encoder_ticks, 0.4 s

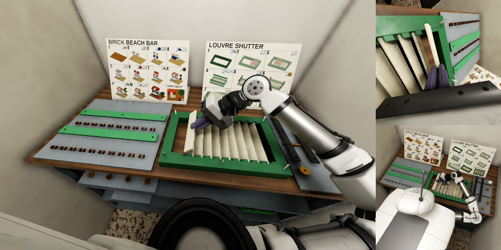R joints 78 92 -68 127 138 -74 46, 563 63 904, -10 70 -71, -6 71 70, 6. Torso joints 447. Base. Camera 249 18 1240, 68 16 -72, 22 -97 0
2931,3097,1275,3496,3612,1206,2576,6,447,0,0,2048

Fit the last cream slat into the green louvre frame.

2932,3095,1270,3499,3606,1207,2576,0,447,0,0,2048
